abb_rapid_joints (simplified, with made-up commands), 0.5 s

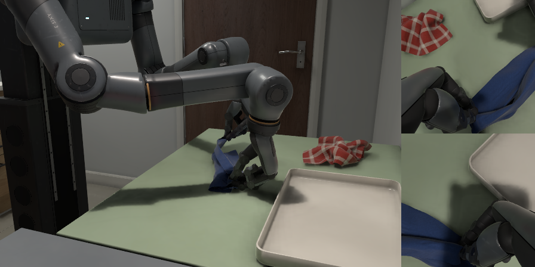R joints 31 12 -32 76 37 -98 30, 503 -81 19, -71 1 -70, 69 16 -70, 0, tips 15 38 124, 24 49 125, 6 48 125, -14 43 56. L joints 3 13 -29 115 8 -104 49, 421 116 62, -46 -15 -87, -85 -22 49, 0, tips 16 -43 123, 24 -50 125, 6 -45 123, -14 -43 56. Torso joints 725. Base. Camera 715 -835 333, -36 90 -26, 93 37 0
T_ROB_R: MoveAbsJ [30.5,12.5,-31.5,76.1,36.8,-98.5,29.7], v10, fine, tool0;
T_ROB_R: g_MoveTo 0.0;
T_ROB_R: Set_thumb [15.1,38.5,124.0];
T_ROB_R: Set_index [23.7,49.3,124.6];
T_ROB_R: Set_middle [5.6,48.4,124.9];
T_ROB_R: Set_ring [-13.6,42.9,56.2];
T_ROB_L: MoveAbsJ [2.7,12.7,-29.5,115.1,8.0,-104.1,49.1], v10, fine, tool0;
T_ROB_L: g_MoveTo 0.0;
T_ROB_L: Set_thumb [16.0,-43.4,122.5];
T_ROB_L: Set_index [23.7,-49.5,124.6];
T_ROB_L: Set_middle [5.6,-44.6,123.5];
T_ROB_L: Set_ring [-13.6,-42.7,56.2];
Set_torso [725.4];
Set_base [0.0,0.0,0.0];

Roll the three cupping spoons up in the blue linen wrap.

T_ROB_R: MoveAbsJ [30.6,12.5,-31.5,75.9,36.8,-98.4,29.6], v10, fine, tool0;
T_ROB_R: Set_thumb [22.2,77.9,102.7];
T_ROB_R: Set_index [21.9,29.1,114.4];
T_ROB_R: Set_middle [5.6,29.5,112.5];
T_ROB_R: Set_ring [-13.4,42.5,56.4];
T_ROB_L: MoveAbsJ [16.1,12.4,-21.6,94.4,25.8,-105.2,34.3], v200, fine, tool0;
T_ROB_L: Set_thumb [22.7,-77.4,102.9];
T_ROB_L: Set_index [21.7,-29.5,114.6];
T_ROB_L: Set_middle [5.6,-29.5,113.0];
T_ROB_L: Set_ring [-13.4,-42.6,56.3];
Set_base [-0.1,0.0,0.0];
